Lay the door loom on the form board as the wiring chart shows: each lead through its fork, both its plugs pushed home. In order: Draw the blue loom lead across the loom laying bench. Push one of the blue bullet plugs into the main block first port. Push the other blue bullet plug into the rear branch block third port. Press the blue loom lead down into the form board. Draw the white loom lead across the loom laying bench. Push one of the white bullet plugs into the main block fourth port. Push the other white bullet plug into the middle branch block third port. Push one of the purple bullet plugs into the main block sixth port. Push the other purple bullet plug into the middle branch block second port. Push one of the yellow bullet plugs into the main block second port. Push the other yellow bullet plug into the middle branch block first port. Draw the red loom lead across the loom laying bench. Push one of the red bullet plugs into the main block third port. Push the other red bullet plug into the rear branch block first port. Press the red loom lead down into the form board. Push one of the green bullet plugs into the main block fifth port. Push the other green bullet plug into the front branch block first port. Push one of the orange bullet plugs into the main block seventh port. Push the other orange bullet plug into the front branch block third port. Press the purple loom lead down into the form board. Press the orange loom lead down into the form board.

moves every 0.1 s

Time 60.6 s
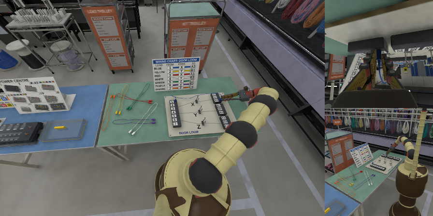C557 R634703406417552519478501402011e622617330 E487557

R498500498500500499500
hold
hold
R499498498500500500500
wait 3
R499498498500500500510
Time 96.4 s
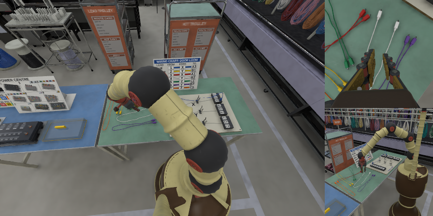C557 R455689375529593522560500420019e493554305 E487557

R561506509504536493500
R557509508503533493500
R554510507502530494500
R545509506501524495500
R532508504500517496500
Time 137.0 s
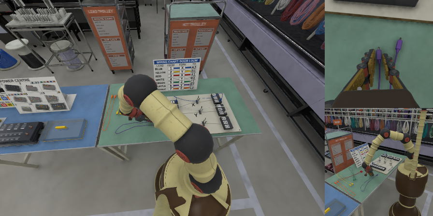C557 R480715364554583514524501403016e484569314 E487557

hold
R503499499
hold
hold
hold
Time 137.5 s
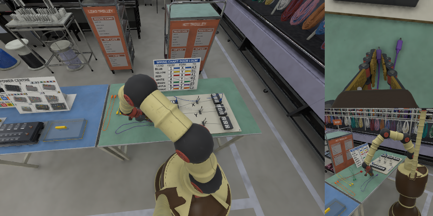C557 R480715363554583514524500403012e484569315 E487557

hold
hold
R501491499
R501481499499500500500
R501466499
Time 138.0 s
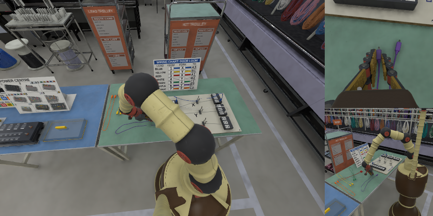C557 R480710363554583514525500403011e486567313 E487557

R503456499499500502500
R509450499498502508500
R517450499496504515500
R525457499494505521500
R529463499494505525500
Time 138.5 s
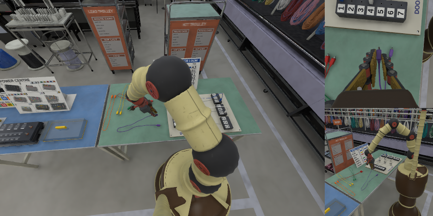C557 R487688363534594507520500402011e505547304 E487557

R530470498494506528500
R530475498494506529500
R529480498494506531500
R528484499495507532500
R528487499496507533500
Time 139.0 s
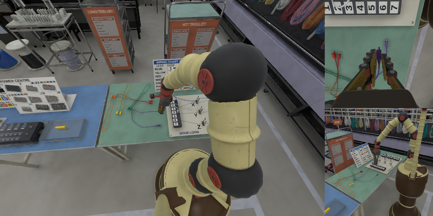C557 R500678362480598497509499400011e531535294 E487557

R529489499497507533500
R532492499498507533500
R537496499499506531500
R545502499500505528500
R551509499500505524500
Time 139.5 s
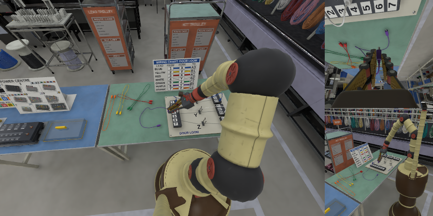C557 R519676362432574501499500400011e550540298 E487557

R553516498500504521500
R550522496500503518500
R540529496499502513500
R529535496499502509500
R515535497
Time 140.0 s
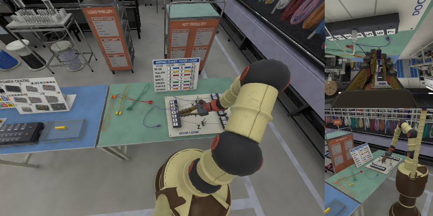C557 R539690360416554505493499400011e572557314 E487557

R504531497500500501500
R498521497
R498512497
R500504499
hold
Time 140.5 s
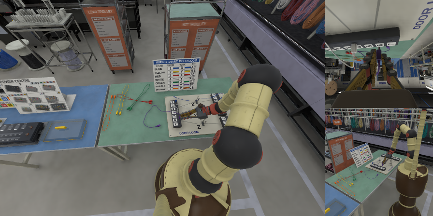C557 R539698360416554505494500400011e577565319 E487557

hold
hold
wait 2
R497499499
hold
hold
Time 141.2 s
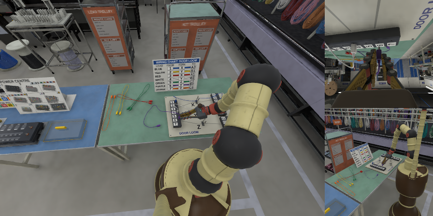C557 R539698360416554505494499400011e577565320 E487557

hold
hold
R500504499e500507501
R500509499
R498509498
R497505499
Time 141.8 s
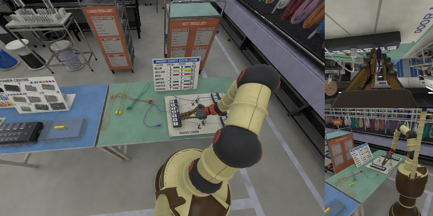C557 R539700360416554505494499400011e577566320 E487557

R497505499
R498504498
hold
hold
R498501499
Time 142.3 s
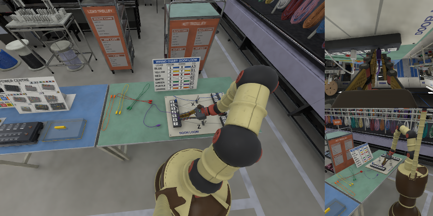C557 R538701360416553505494499400011e577567322 E487557

hold
hold
R498503498
R498505498
R497507498
R497508499
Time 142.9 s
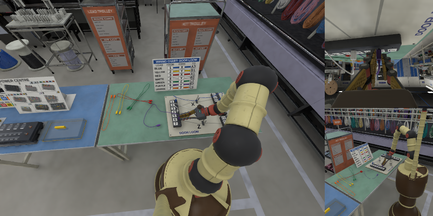C557 R538702361415553505494500400011e578568323 E487557

R496509499
R496509499
R496511499
R499499499500500499500
R498498499500501498500
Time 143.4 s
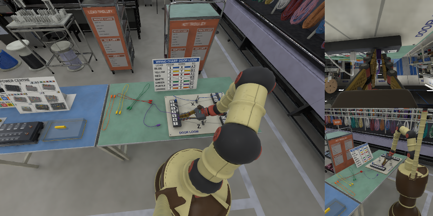C557 R538703361414551505494500400011e579570324 E487557

hold
R499499499
hold
hold
R498499499500500499500
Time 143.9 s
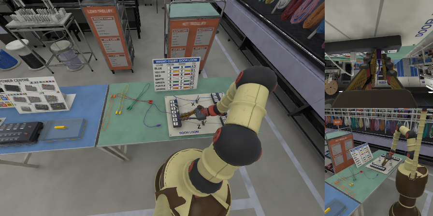C557 R538702360415553505493499400011e578569322 E487557

R498500499
hold
R499500499
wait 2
R499498499
hold
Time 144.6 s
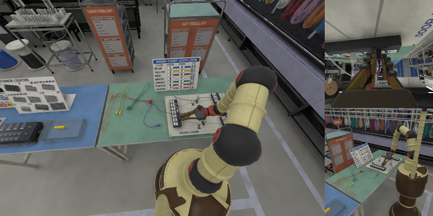C557 R538702360416553505493499400011e578569322 E487557

hold
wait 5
R499498499500500500510
R499498499500500500507
hold
hold
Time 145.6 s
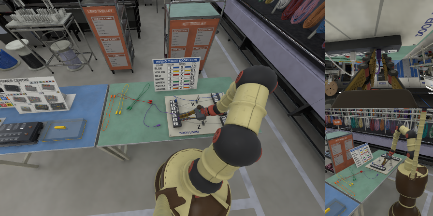C557 R538702360416554505494499400018e578568322 E487557

hold
R500499498
R501498498
R507496498
R512490499
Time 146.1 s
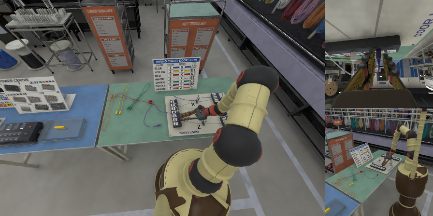C557 R540701360416554505493499400019e579568321 E487557

R514477498501500499500
R510464497501499496500
R496454496500498491500
R482451495499497486500
R470456494499495481500
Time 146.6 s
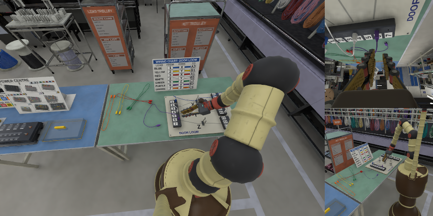C557 R539682358424565503496500400019e569551309 E487557

R466465493500494476500
R465475493500494473500
R466482493501493472500
R465488493501493472500
R465491493502493471500
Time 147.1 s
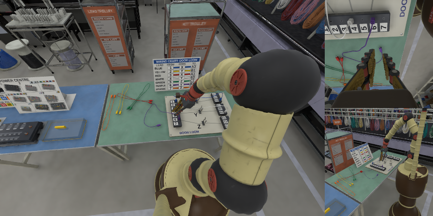C557 R522673356465594497508499400019e545533287 E487557

R465496493503494472500
R466500493504494473500
R466509493504494473500
R466517494505494473500
R467527494506494474500
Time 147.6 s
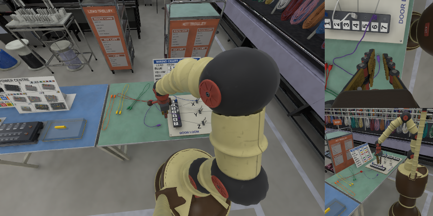C557 R504677353515599502519499402019e530532286 E487557

R469533494506495476500
R474536494506496479500
R478536495505496482500
R482536495505496485500
R484534496504497487500
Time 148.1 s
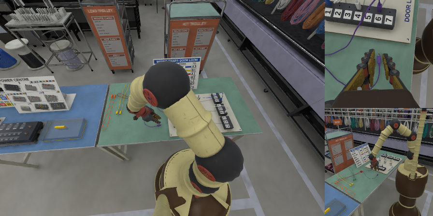C557 R493694351546588512526499403019e503547300 E487557

R489526496503498491500
R494516497502498495500
R498506498502499498500
hold
hold
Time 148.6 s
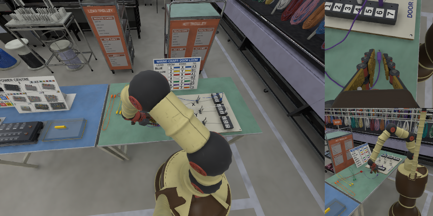C557 R489702351555582516528500404019e493556303 E487557

hold
R501499500
hold
R502499500
R503499500
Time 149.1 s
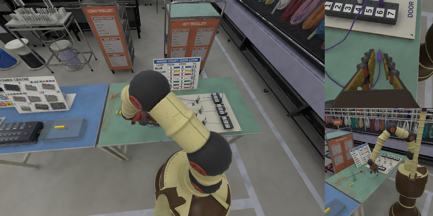C557 R489703351554582516528500404019e493556303 E487557

R503498500
hold
hold
hold
R502503499
R503509499499501501500
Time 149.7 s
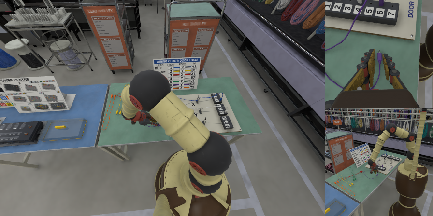C557 R490704351554582516528500404019e493556304 E487557

R504517499
R503521499500501501500
R502519499
R501513499
R501507499
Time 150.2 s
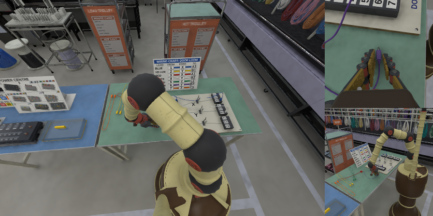C557 R491713351554583515527500404019e490562307 E487557

R502503499
hold
hold
R502500499499500500481
hold
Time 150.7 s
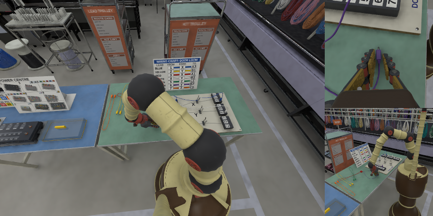C557 R490713351554583515527500404019e489563308 E487557

hold
hold
R502500499500500500500
hold
hold
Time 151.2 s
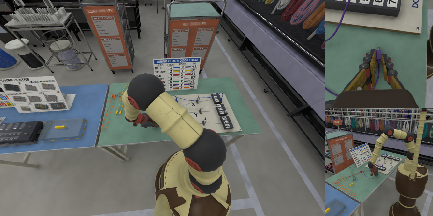C557 R490713351554583515527500404012e490563308 E487557

hold
hold
R502492499
R502482499
R502467499
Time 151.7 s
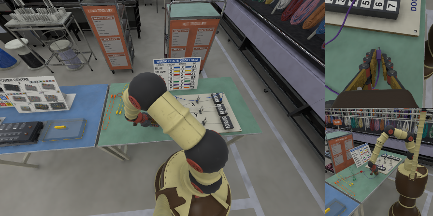C557 R491709351554583515527500404011e491561306 E487557

R503457499
R507451500500501500500
R514450502500503500500
R525452503499504501500
R534454505499505502500
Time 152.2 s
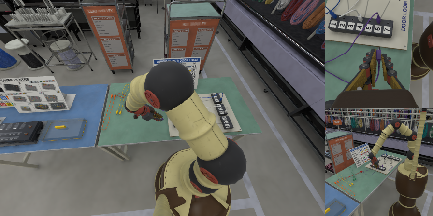C557 R498686352552584513524500403011e505546298 E487557

R542458506499505502500
R547461506499506502500
R553467506499506502500
R558472507500507502500
R561481509500506501500
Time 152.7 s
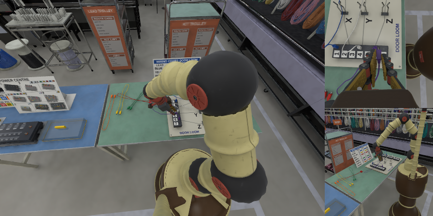C557 R520670355548587507515500401011e525534288 E487557

R562490510500505500500
R561504512500504497500
R560514514501503494500
R558523514501502493500
R556525514502501494500
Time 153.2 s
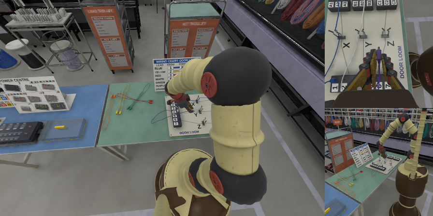C557 R552675361553585502507499400011e533536292 E487557

R555524515501501495500
R554520517500500497500
R548516521498499498500
R542514524497499499500
R535512526495500499500
